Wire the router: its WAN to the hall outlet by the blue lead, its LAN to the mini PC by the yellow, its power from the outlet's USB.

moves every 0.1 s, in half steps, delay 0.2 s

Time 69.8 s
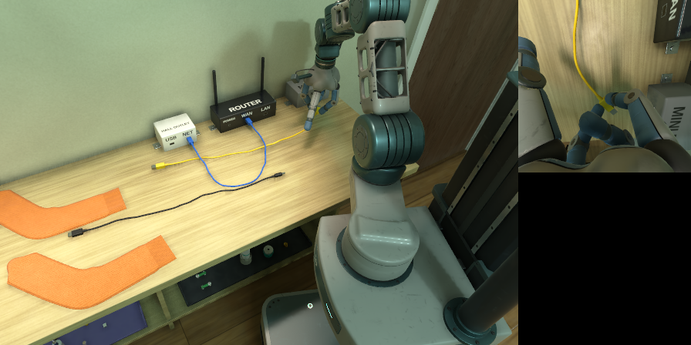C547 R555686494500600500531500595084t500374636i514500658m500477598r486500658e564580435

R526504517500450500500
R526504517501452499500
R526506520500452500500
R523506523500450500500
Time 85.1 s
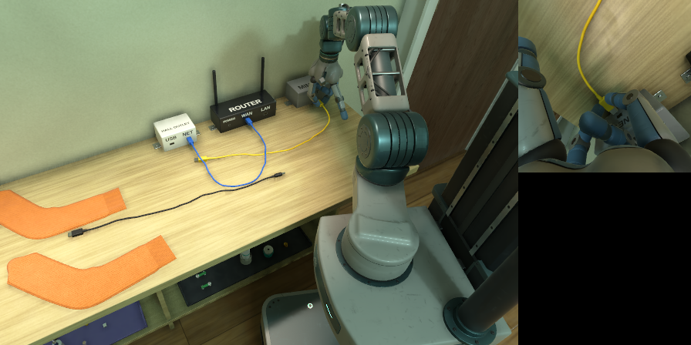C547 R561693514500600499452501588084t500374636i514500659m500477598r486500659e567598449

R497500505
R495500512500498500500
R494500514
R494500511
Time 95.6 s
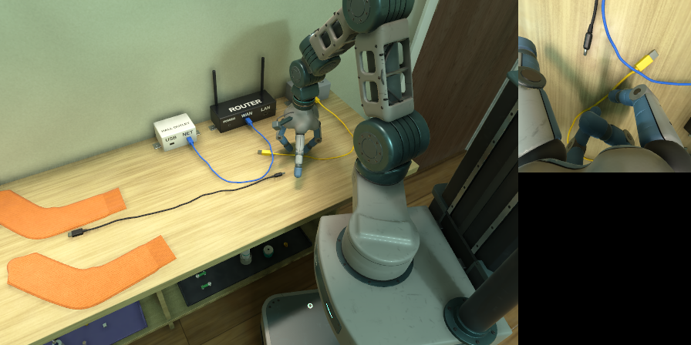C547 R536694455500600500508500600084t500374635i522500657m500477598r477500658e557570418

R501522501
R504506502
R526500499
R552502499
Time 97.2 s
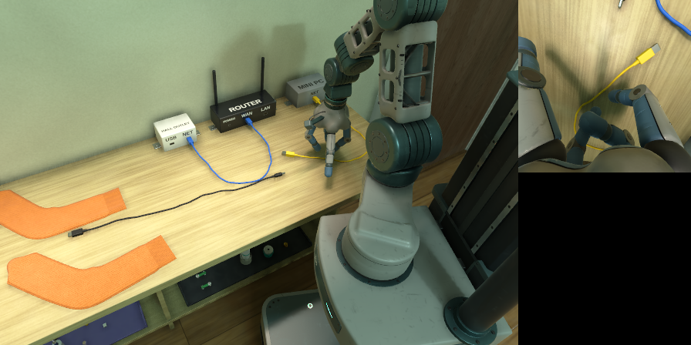C547 R557693455500600500509500600084t500374635i522500657m500477598r478500657e570568416

R476458500500460500500
R470470500500448500500
R466482501500442500500
R463486501500440500500e496504498
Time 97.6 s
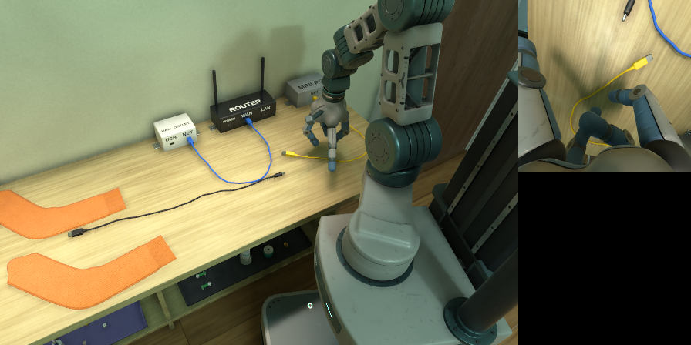C547 R554686455500600500492500600084t500374635i522500657m500477598r478500657e571566411

R463490501500440500500
R466494501500440500500
R466498501500440500500
R466502501500440500500
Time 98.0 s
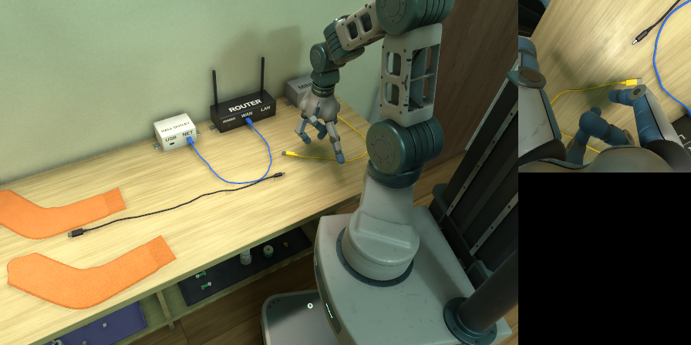C547 R547683455500600500450500586084t500374635i522500657m500477598r478500657e570566409

R466506501500440500500
R463510501500442500500
R465522499500442500500
R469534501500446500500
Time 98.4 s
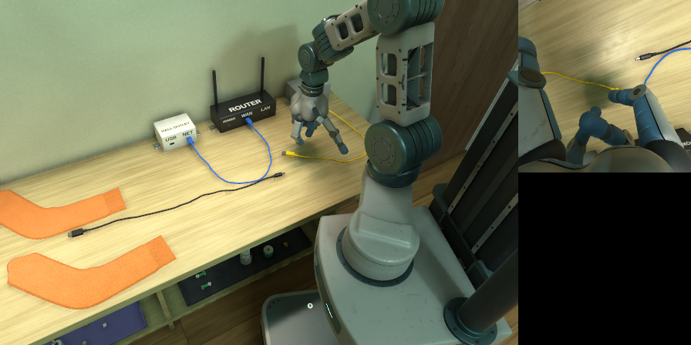C547 R540683455500600500417500556084t500374635i522500657m500477598r478500657e566567411

R479544500500462500500
R487546501500478500500
R494530500
hold
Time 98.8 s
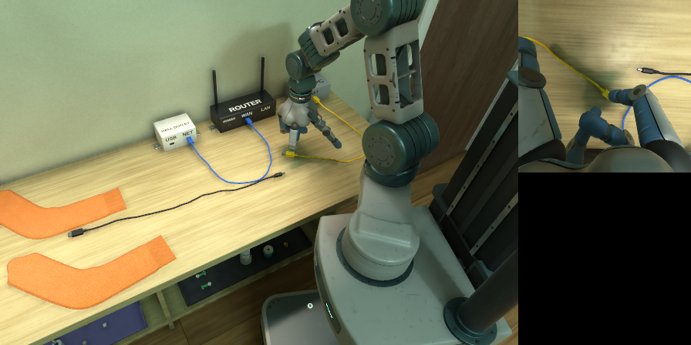C547 R533690455500600500402500522084t500374635i522500657m500477598r478500657e560570416

hold
hold
R500514500
R501524499
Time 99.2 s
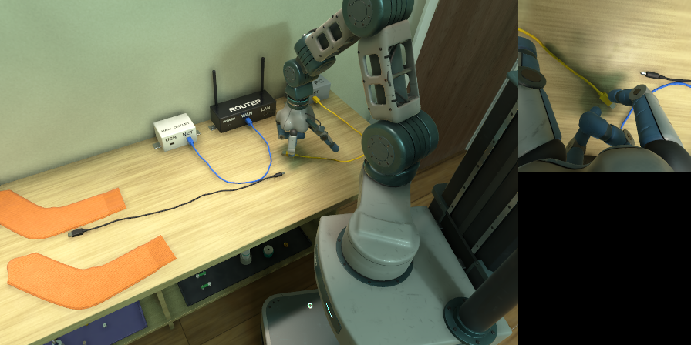C547 R532694455500600500402500518084t500374635i522500657m500477598r478500657e558572418

R500524497
R500514500
R500506500
R500502500
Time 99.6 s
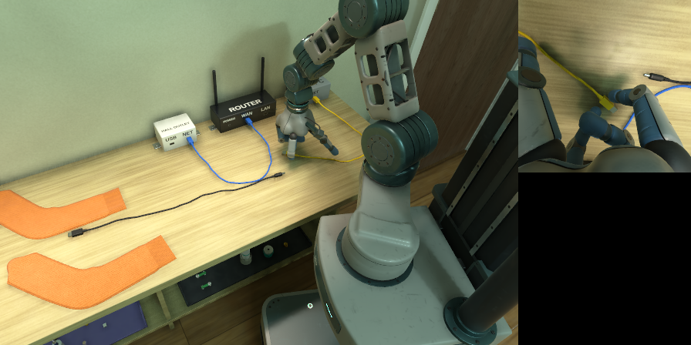C547 R532698455500600500402500518084t500374635i522500657m500477598r478500657e556574421

hold
hold
Ri490500500r510500500
hold
Rr509500500
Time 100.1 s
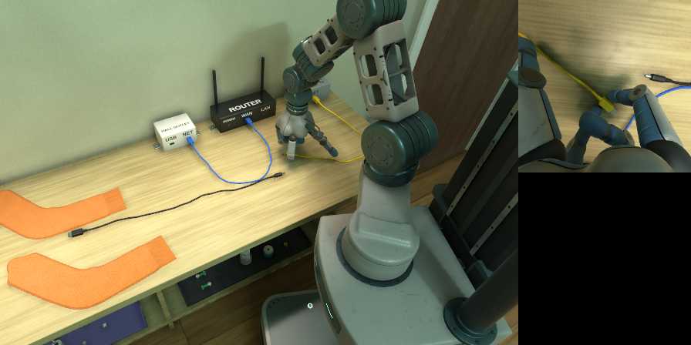C547 R532699455500600500402500518084t500374635i522500657m500477598r478500657e556574421

Ri495500500
Ri493500499r507500499
Ri490500498r510500497
Ri487500496r513500496
Ri485500494r515500494
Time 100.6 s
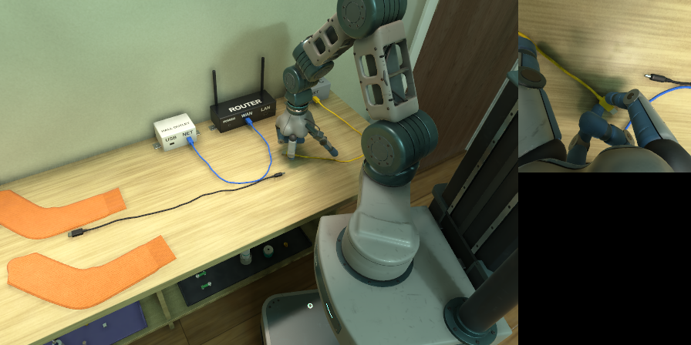C547 R532698455500600500402500518084t500374635i514500659m500477598r485500659e556574421

Ri483500491r517500491
Ri485500492r515500492
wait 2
R500496500
R500486500
R500474500
R500468500
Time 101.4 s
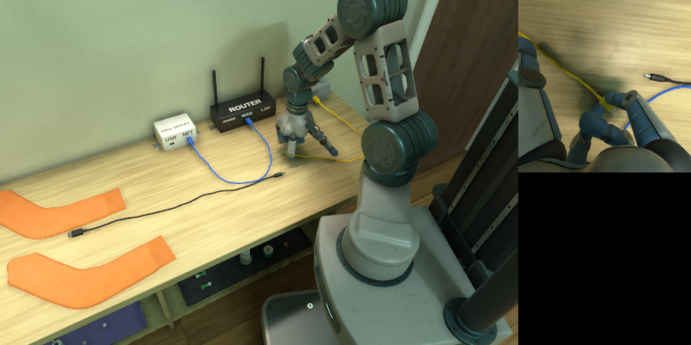C547 R532698455500600500402500518084t500374635i514500660m500477598r486500660e556574421

R500478500
hold
hold
hold
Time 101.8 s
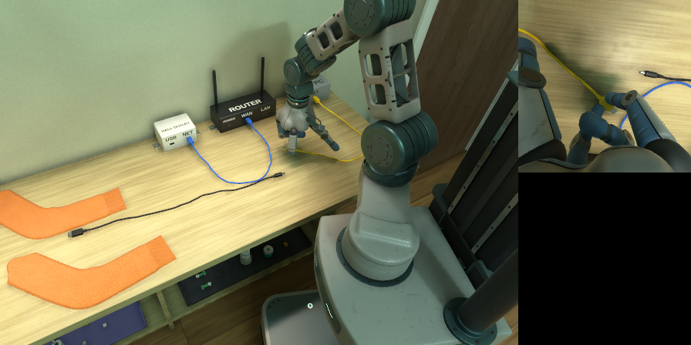C547 R532692455500600500402500518084t500374635i514500660m500477598r486500660e558571417

R495490515500514500500
R488482532500528500500e501506507
R480486547500538500500
R478494554500546500500
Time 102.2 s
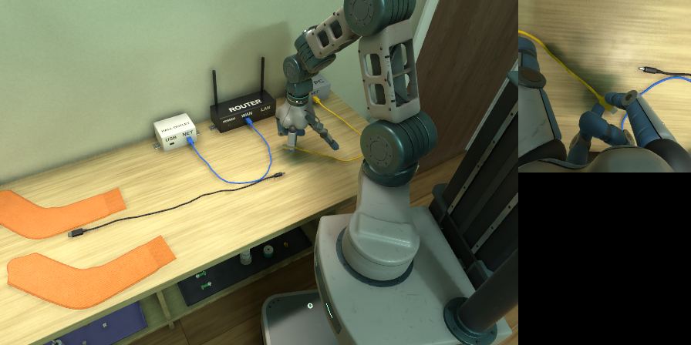C547 R532691457500600500403500525084t500374635i514500660m500477598r486500660e558571418

R475498559500550500500
R475502559500550500500
R475504559501550501500
R474506561503550500500
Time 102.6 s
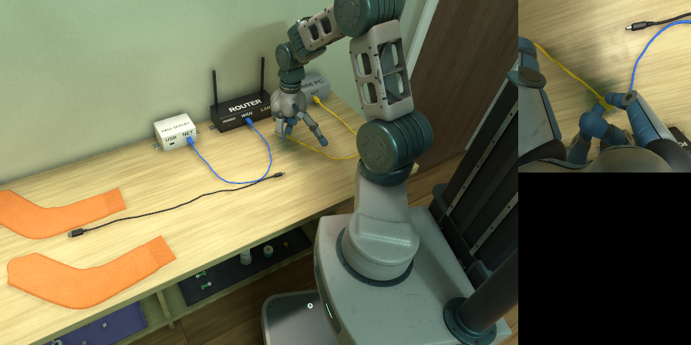C547 R527690469500600499417501556084t500374635i514500660m500477598r486500660e555575423

R473506564501550499500
R473508564500546500500
R474510558501530501500
R476512545501514501500
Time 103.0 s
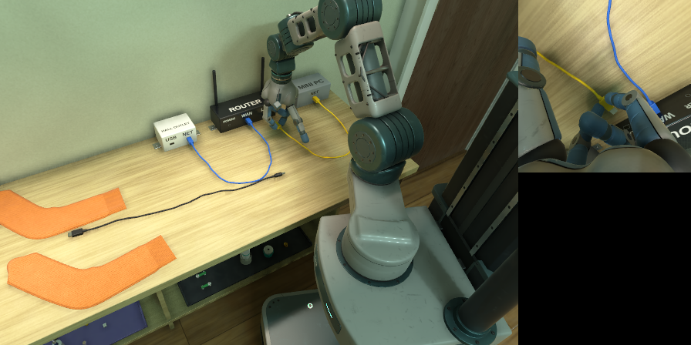C547 R521691482501600499443501582084t500374635i514500660m500477598r486500660e549580431

R486508526
R495502510
hold
hold
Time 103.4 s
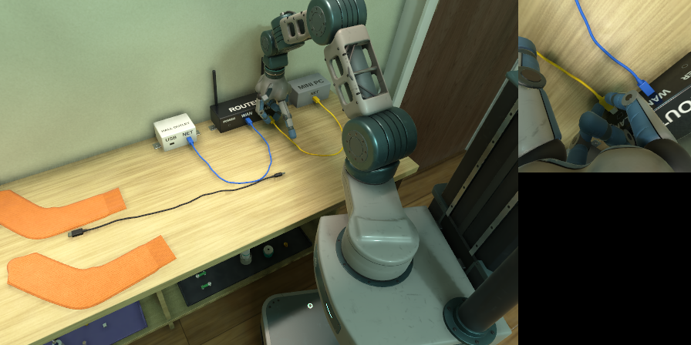C547 R518693490500600499452501588084t500374635i514500660m500477598r486500660e544587438

R496500504
R494500511501498499500
R492500512
R494500511
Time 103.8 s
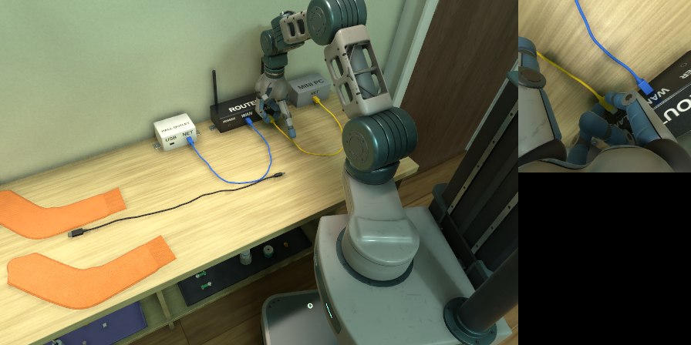C547 R517693491500600500452500587084t500374635i514500660m500477598r486500660e544587438

R494500511
R494500511
R492498512
R491498514
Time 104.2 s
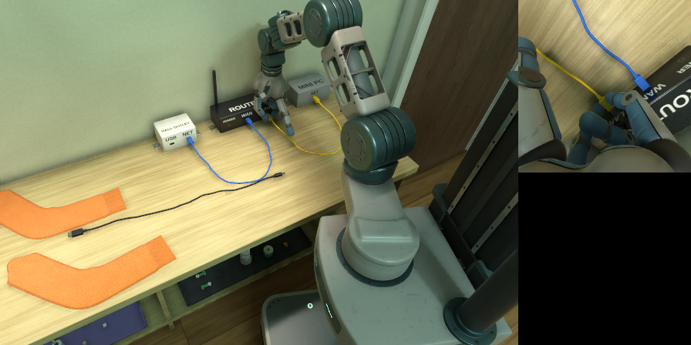C547 R516693493501600500451501587084t500374635i514500660m500477598r486500660e542589439

R494500511
R498500504
R499500501
hold
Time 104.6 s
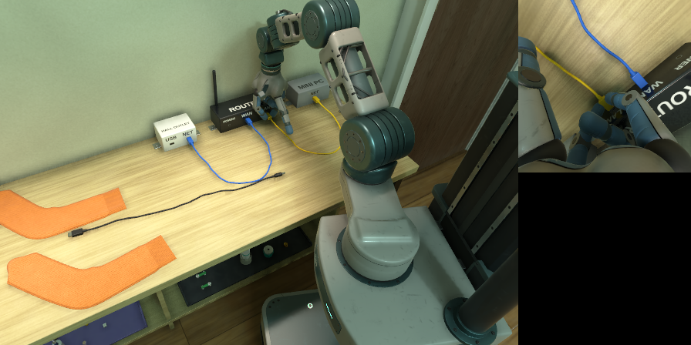C547 R515693494501600499451501587084t500374635i514500660m500477598r486500660e542590440

hold
Ri503500500r497500500
R497500503501500501500i505500500r495500500
Ri506500500r494500500
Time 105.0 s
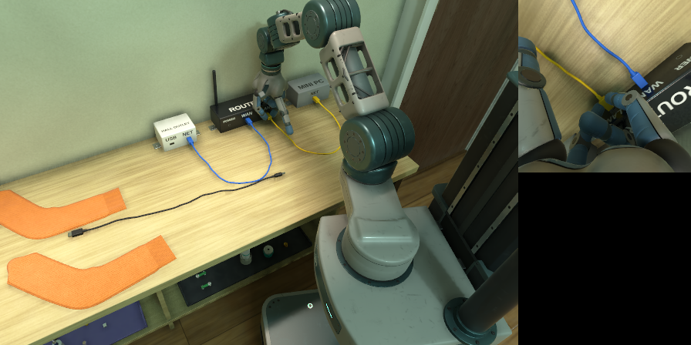C547 R515693494501600500451500587084t500374635i514500660m500477598r486500660e542590440

Ri504500500r495500500
Ri500500499r500500499
hold
Ri499500498r502500498
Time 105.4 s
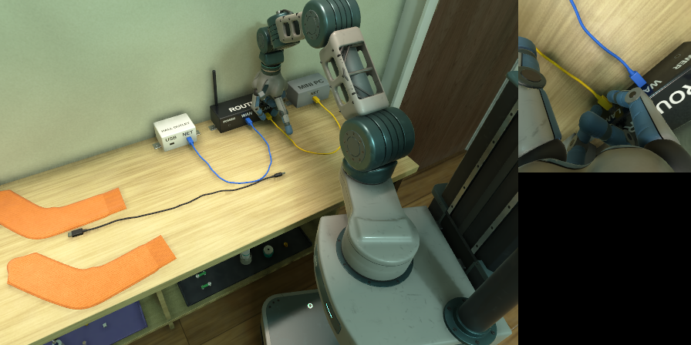C547 R515693495500600500451500587084t500374635i518500659m500477598r482500659e542590440

hold
Ri500500499
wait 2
R511506482515500508500
R520510466526500514500e545452457
R519504470521500511500
hold
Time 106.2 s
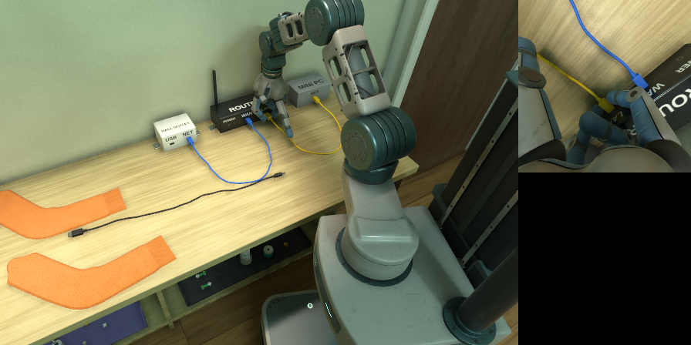C547 R517694492495599510451489587084t500374636i518500658m500477598r482500658e546585435

hold
R500500500
hold
hold
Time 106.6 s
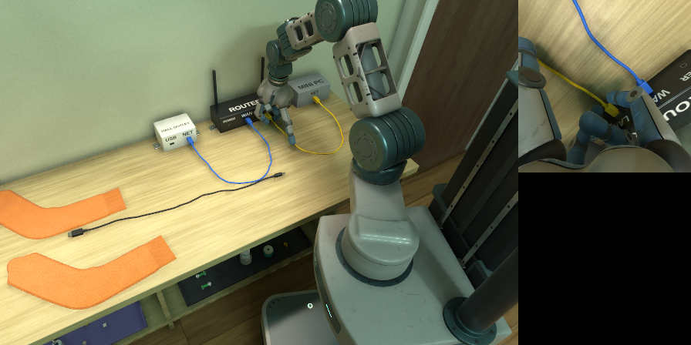C547 R517694490493599513451485586084t500374635i518500658m500477598r482500658e548583433

Ri490500498r510500498
hold
hold
Ri495500499r505500499
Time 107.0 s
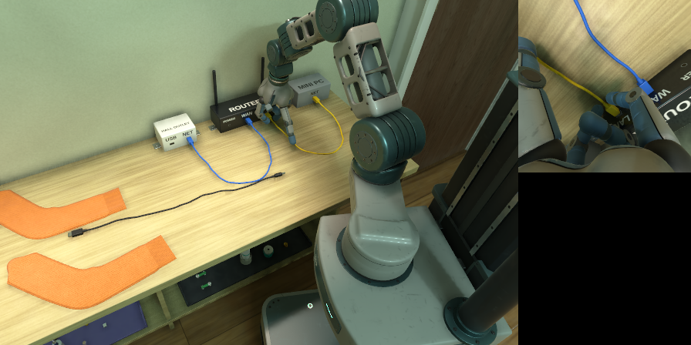C547 R517694490493599513451485586084t500374635i512500657m500477598r488500657e548583434

Ri493500499r507500499
Ri490500497r510500497
Ri487500495r513500495
Ri485500493r515500493
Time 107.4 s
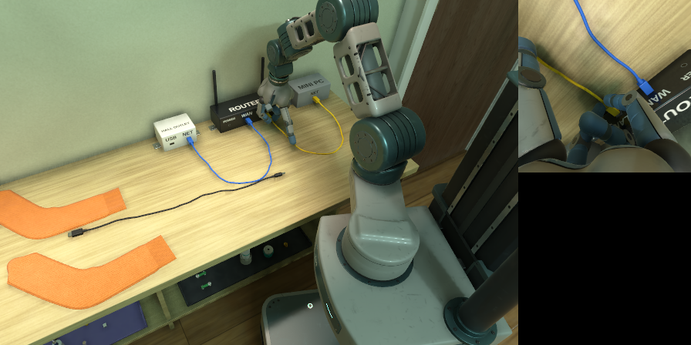C547 R517694490493599513451485586084t500374635i510500658m500477598r490500658e548583434

Ri483500490r517500490
Ri485500491r515500491
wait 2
R494502508
R489502518
R486502523501500501500
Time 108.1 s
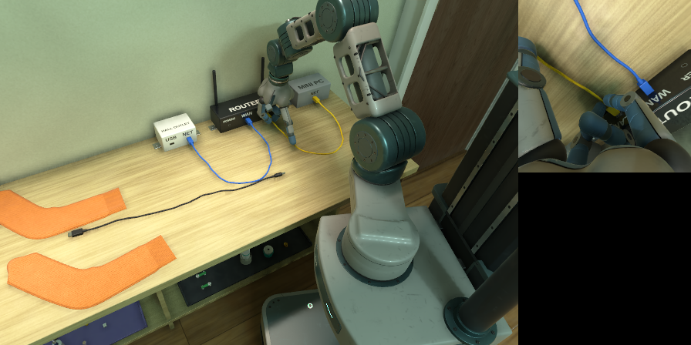C547 R518694490493599513451485586084t500374635i510500658m500477598r490500658e548583434

R481498527i497500497r503500497
R478498533i495500496r504500496
R477498537i495500495r505500495
Ri492500494r509500494
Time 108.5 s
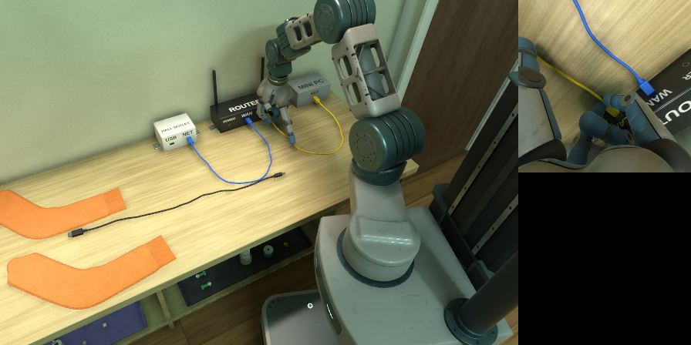C547 R517695491494599511452487587084t500374635i510500658m500477598r490500658e547585436

R483498526i489500493r511500493
R489498515i487500494r514500494
R497498505
R500498500
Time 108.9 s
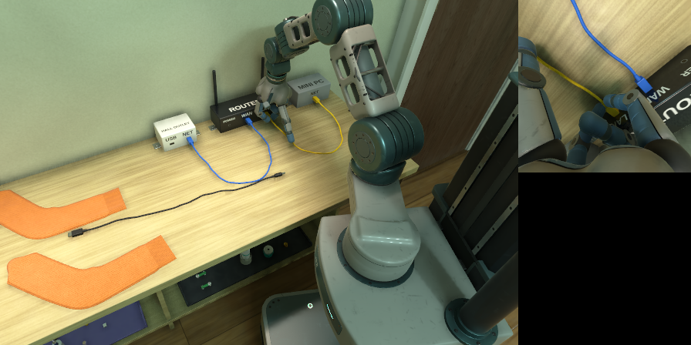C547 R516695492494599511452488587084t500374635i510500656m500477598r490500656e547585436

R502500496
Ri495500498r504500498
Ri492500498r506500497
Ri490500496r509500496
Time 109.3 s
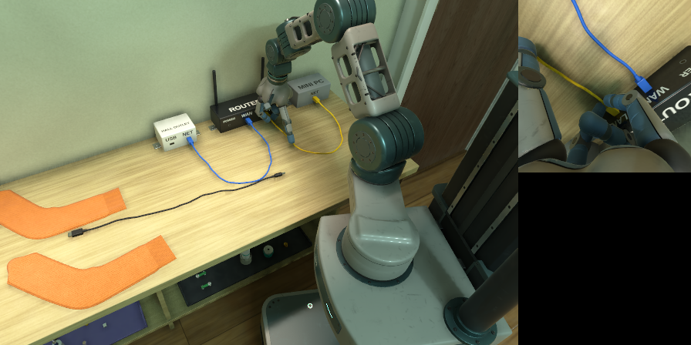C547 R517695492493599514452485586084t500374635i510500657m500477598r490500657e547584434

Ri487500495r512500494
Ri503500498r496500498
Ri510500500r490500500
hold
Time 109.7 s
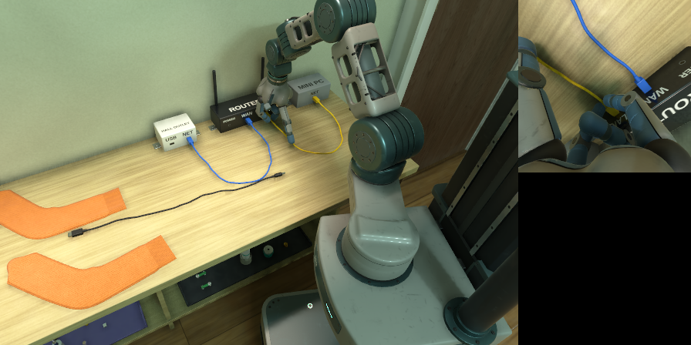C547 R516695492493599513452485586084t500374635i509500658m500477598r489500658e547584434

Ri510500500r490500500
Ri507500500r494500500
Ri504500500r498500500
hold
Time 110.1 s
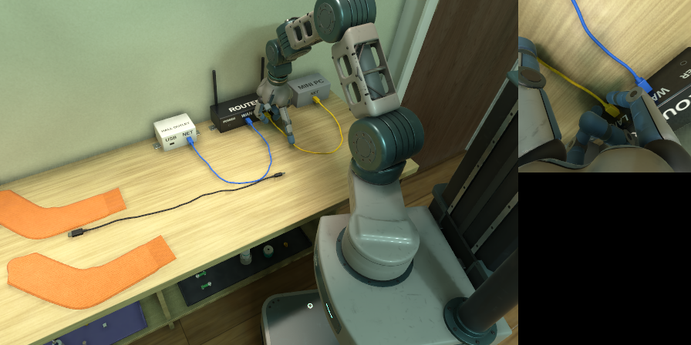C547 R517695492493599513452485586084t500374635i520500657m500477598r479500657e548584434

hold
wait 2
R503470495
R504444486
R495436461500494500500
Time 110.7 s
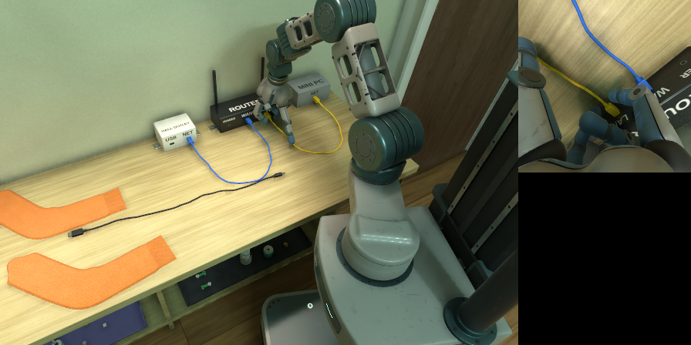C547 R517693491493599513452485586084t500374635i522500657m500477598r478500657e548582433

R477446438499486499500
R448464423497478497500
R423484419496474498500
R410496419496470498500
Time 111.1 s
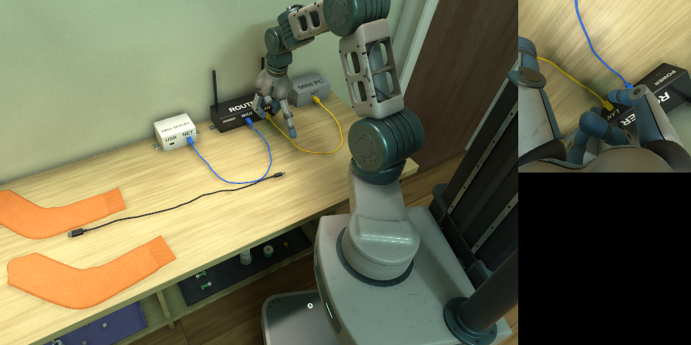C547 R514682482492599513446485583084t500374635i522500657m500477598r478500657e550576426

R410498419497470497500e459498472
R410498419497470497500e459502475
R408498421496470498500
R407498422496468498500
